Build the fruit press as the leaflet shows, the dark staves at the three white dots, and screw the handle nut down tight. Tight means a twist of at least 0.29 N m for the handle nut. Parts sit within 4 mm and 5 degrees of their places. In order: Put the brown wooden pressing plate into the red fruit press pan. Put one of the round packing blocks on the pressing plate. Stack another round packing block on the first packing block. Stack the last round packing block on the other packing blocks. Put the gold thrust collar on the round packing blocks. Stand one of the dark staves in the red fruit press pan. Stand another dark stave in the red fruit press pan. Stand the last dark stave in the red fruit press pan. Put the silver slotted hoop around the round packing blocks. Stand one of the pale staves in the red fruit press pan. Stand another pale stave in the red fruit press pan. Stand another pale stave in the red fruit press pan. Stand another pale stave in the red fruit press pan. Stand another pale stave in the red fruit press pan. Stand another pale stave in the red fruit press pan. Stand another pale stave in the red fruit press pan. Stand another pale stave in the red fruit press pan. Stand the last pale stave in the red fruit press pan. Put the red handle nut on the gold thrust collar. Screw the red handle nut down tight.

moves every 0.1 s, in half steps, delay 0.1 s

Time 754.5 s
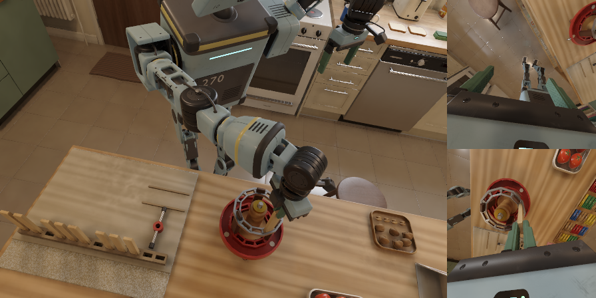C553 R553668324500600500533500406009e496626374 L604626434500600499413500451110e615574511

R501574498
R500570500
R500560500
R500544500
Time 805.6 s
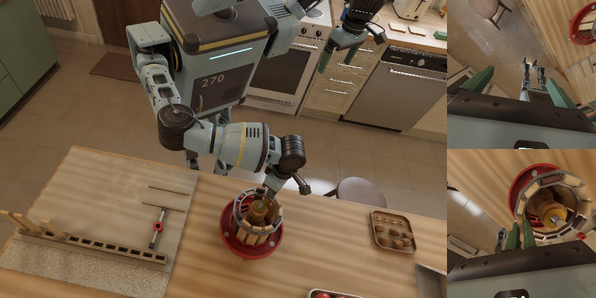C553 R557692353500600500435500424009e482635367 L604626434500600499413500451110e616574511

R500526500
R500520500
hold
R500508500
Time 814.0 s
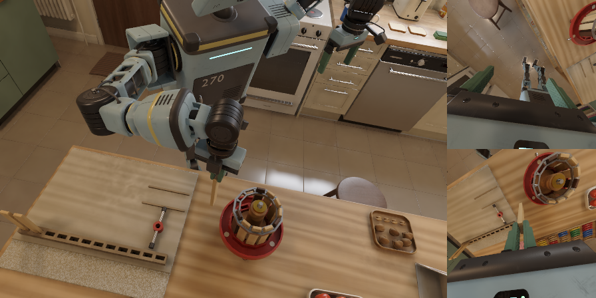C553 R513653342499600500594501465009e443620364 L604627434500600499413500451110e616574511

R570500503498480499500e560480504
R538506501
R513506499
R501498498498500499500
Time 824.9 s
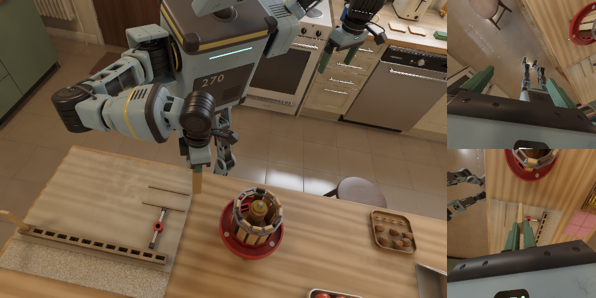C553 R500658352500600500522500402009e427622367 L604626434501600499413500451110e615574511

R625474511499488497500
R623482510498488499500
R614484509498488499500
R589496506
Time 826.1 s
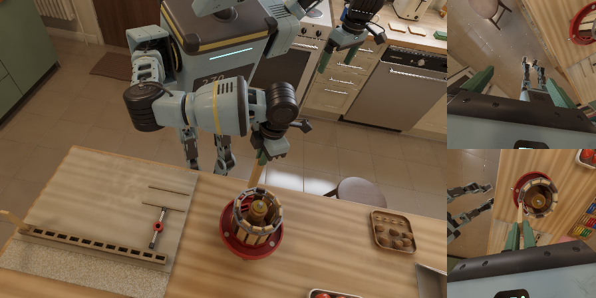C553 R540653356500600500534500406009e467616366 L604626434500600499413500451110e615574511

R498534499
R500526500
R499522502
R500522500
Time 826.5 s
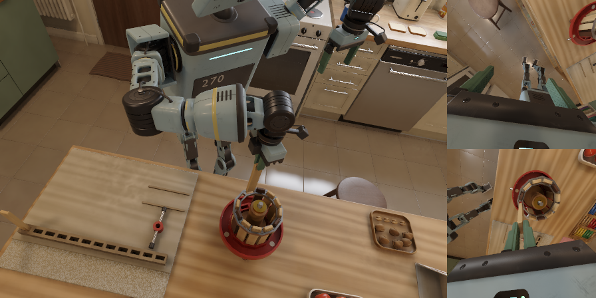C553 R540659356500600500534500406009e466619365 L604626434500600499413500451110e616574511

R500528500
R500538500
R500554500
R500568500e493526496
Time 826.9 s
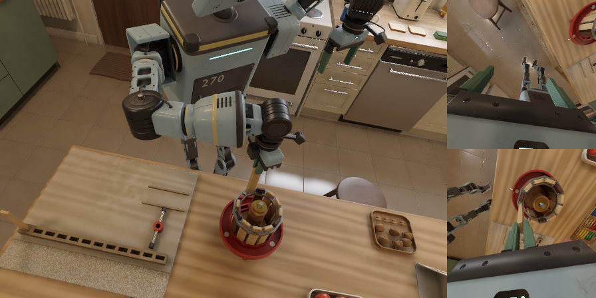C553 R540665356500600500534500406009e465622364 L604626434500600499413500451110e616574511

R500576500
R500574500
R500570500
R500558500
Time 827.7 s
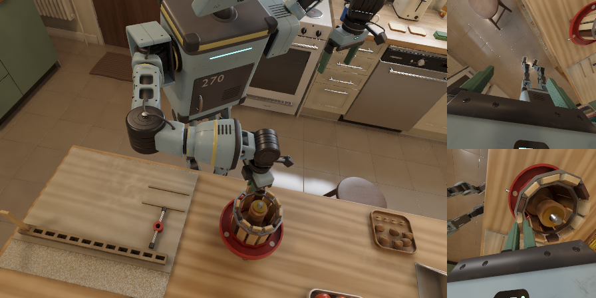C553 R540691356500600500534500406009e464634362 L604626434500600499413500451110e615574511

R500526500
R500520500
hold
R499506502
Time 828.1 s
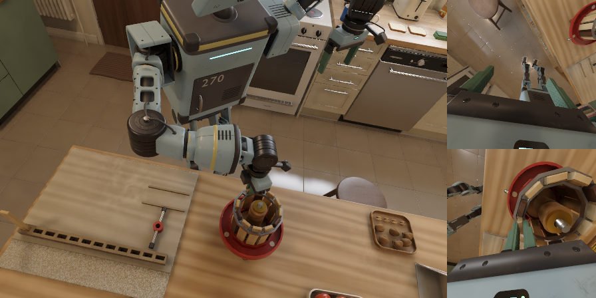C553 R541696356500600500534500406009e464637362 L604626434500600499413500451110e615574511

hold
R500506500500500500500
R498506499500500500521
hold
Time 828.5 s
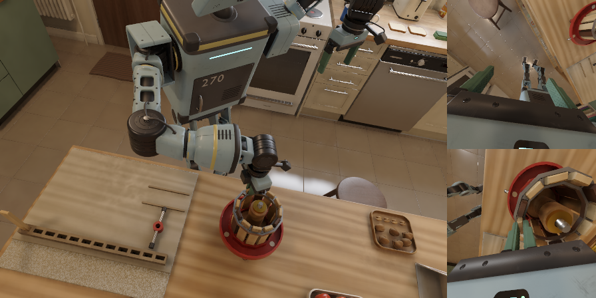C553 R540696356500600500534500406009e464637362 L604627434500600499413500451110e615574511

hold
hold
R502494501
R500478500
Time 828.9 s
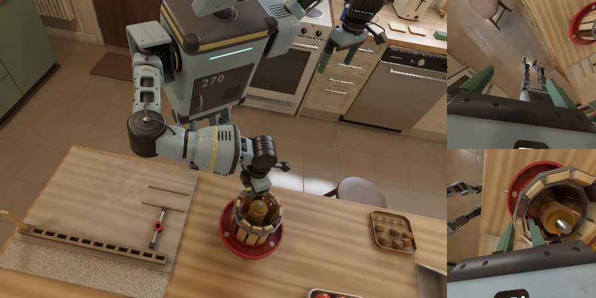C553 R540697356500600500534500406030e464637362 L604626434500600499413500451110e615574511

R496458499
R473450497500502500500
R444454494500504500500
R407464491500508500500
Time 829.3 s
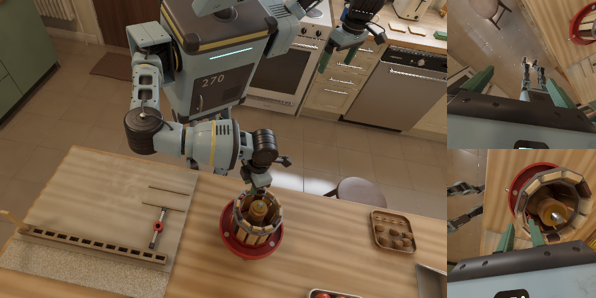C553 R538690356500600500533500406030e461634362 L604626434500600499413500451110e615574511

R384476490500510500500e387486507
R372486487502510501500e379490516
R372492487502510501500
R371496489502512501500
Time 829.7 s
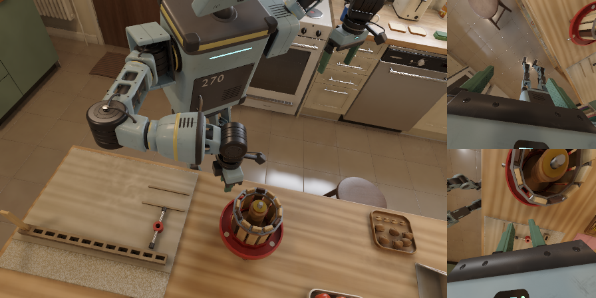C553 R515684353501600499527499404030e439631363 L604626434500600499413500451110e615574511

R371500489500512500500
R372502487500510500500
R372504487502510501500
R372506487501510503500
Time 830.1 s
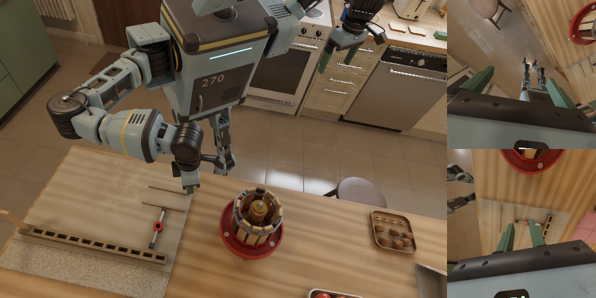C553 R487683350501600499519499402030e413633372 L604626434500600499413500451110e616574511

R372508487501510503500
R372508487500510500500
R371510489500510500500
R371512489502510501500
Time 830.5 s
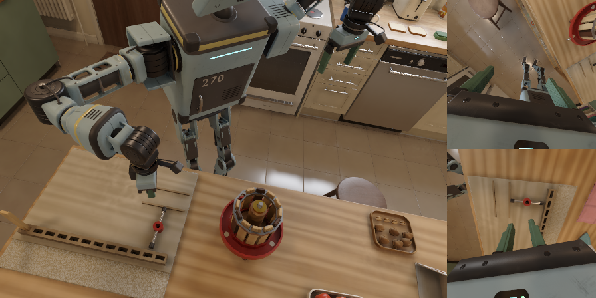C553 R460685347501600500512499401030e394636387 L604626434500600499413500451110e616574511

R373512488501510503500
R372512487499510502500
R372512487500512500500e462510561
R372514487500512500500e471512555
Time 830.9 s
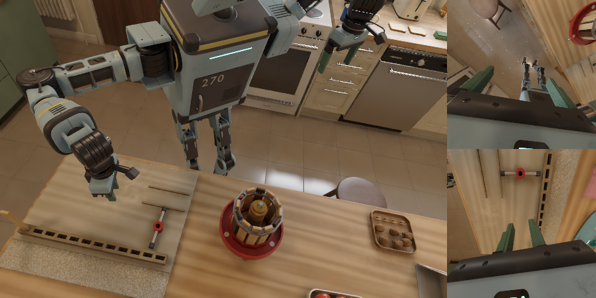C553 R432688344500600500504500400030e382638402 L604626434500600499413500451110e615574511

R373516488499510502500e478510548
R373516488499510502500e483506539
R372518487502510501500e490506527
R373518485500510500500e493504517
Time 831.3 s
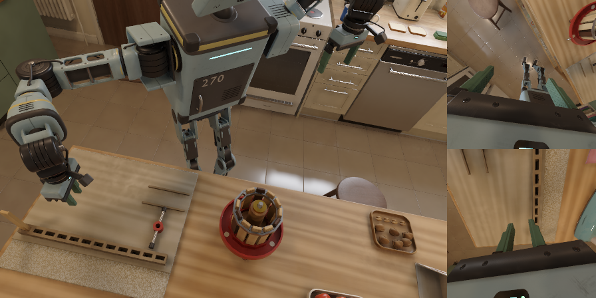C553 R408690342501600500497500400030e376640413 L604626434500600499413500451110e616574511

R375520486499510502500e496502509
R373524488499512502500e500500500
R375524486499512502500e505498489
R382530486499510502500e510500471
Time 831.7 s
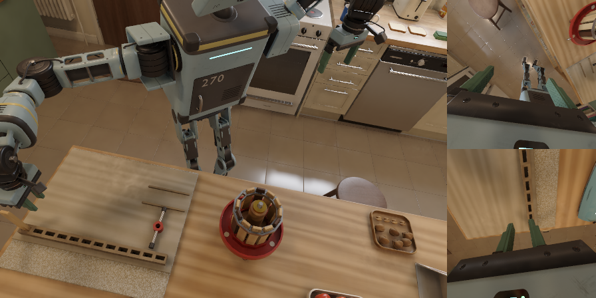C553 R377695338501600500488500401030e376641415 L604626434500600499413500451110e615573511

R395532488499508502500
R426534492499506502500
R458534494
R484536494
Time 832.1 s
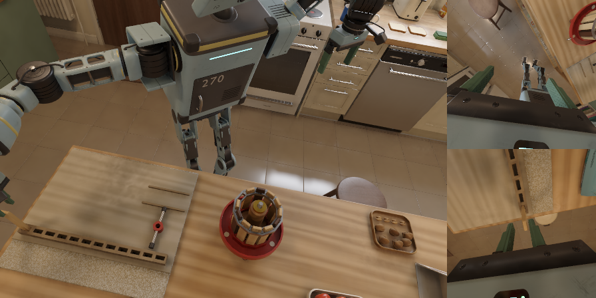C553 R355702336502600500481500402030e378641409 L604626434500600499413500451110e616574511

R498534496
R501520498
R501506498500500500500
hold
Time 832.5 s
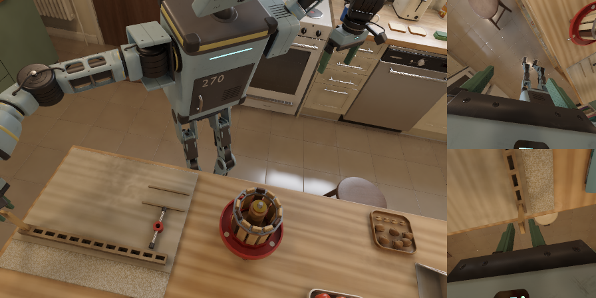C553 R353709335501600500481500402030e380641406 L604626434500600499413500451110e616574511

R500500500
hold
hold
R500500500500500500470
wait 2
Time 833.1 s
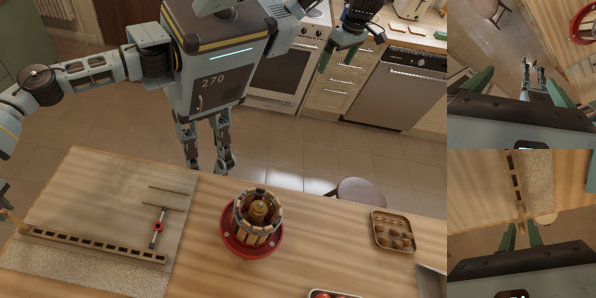C553 R353709335501600500481500402018e380641406 L604626434500600499413500451110e616574511

hold
hold
hold
R500488500
R500468500
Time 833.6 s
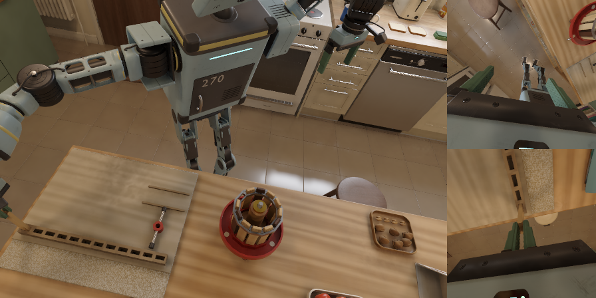C553 R353709335501600500481500402009e380641406 L604626434500600499413500451110e616574511

R507454500
R521450502
R548452503500494500500
R580452505500486500500
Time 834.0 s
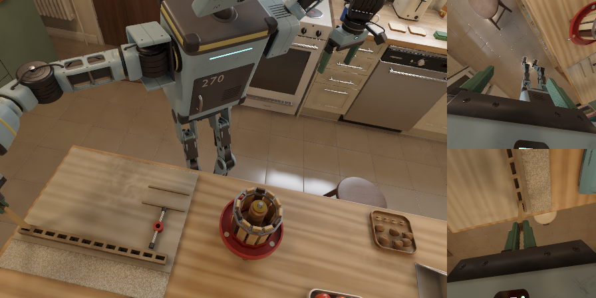C553 R356699335501600499482500402009e378640408 L604626434500600499413500451110e615574511

R605452508500482500500e488506526
R617454508501480498500e493508517
R623458510501478498500
R625460511503478499500
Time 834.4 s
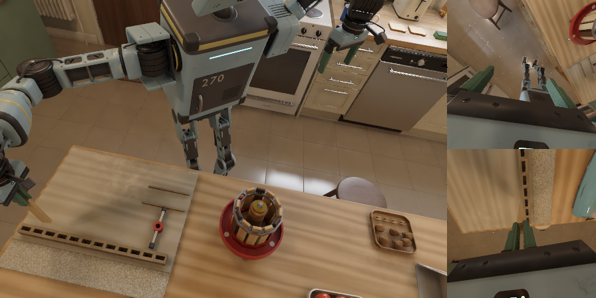C553 R378688337500600499496499400009e376641414 L604626434500600499413500451110e615573511

R623462510503480499500
R624462508501480498500
R627464507501478498500
R629464509501478498500
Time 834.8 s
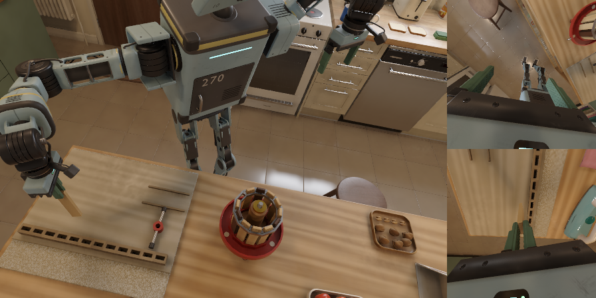C553 R405680340500600499511500401009e377640411 L604626434500600499413500451110e615573511

R626466509501480498500
R626466509501480498500
R624466508501480498500
R626466509501478498500
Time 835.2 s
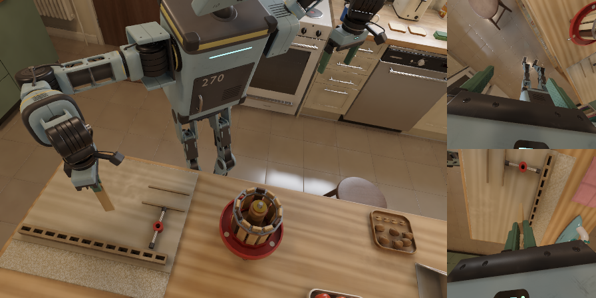C553 R431672342500600500526500404009e382637401 L604626434500600499413500451110e615573511

R623468510500480500500
R626468509500480500500e560474432
R626470509500480500500
R624468508501480498500
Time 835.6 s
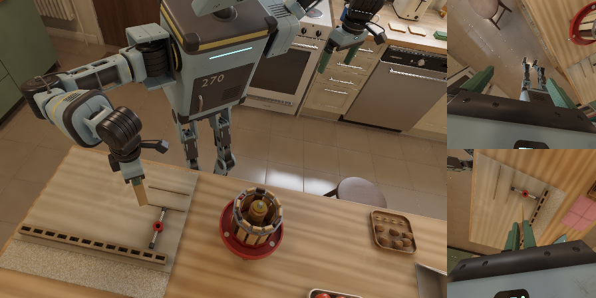C553 R458666345500600500541500409009e394633386 L604627434500600499413500451110e615573511

R626468509501478498500
R624470508500478500500
R624472508498480499500
R626474509499480497500e603470458
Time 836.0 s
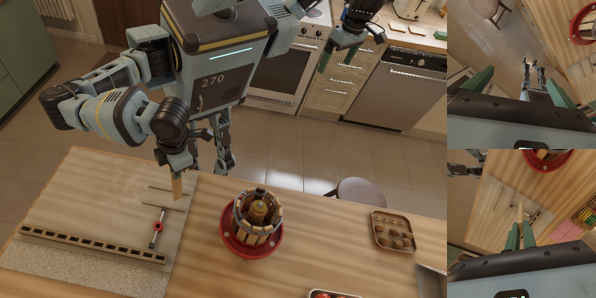C553 R485659347499600500555500417009e414627372 L604626434501600499413500451110e615574511

R625476511501478498500e606466467
R625476511500478500500e613472474
R624478508498478499500e615472483
R621484509498478499500e611464495
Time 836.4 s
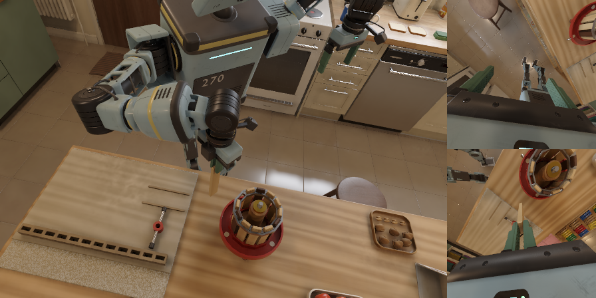C553 R512653349500600500568500426009e437620365 L604626434501600499413500451110e615573511

R603494508500482500500e595472501
R573500505498490499500
R539510502
R514504500499498497500
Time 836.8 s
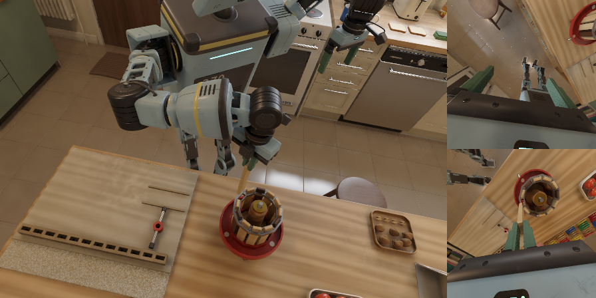C553 R532653351499600500575500434009e458615365 L604627434500600499413500451110e615574511

hold
hold
R500500500
hold
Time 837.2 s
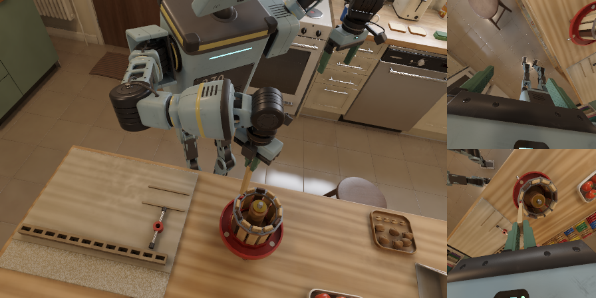C553 R533653351501600500576500435009e459616365 L604626434500600499413500451110e615574511

hold
hold
R500516500
R502530501
R500534500
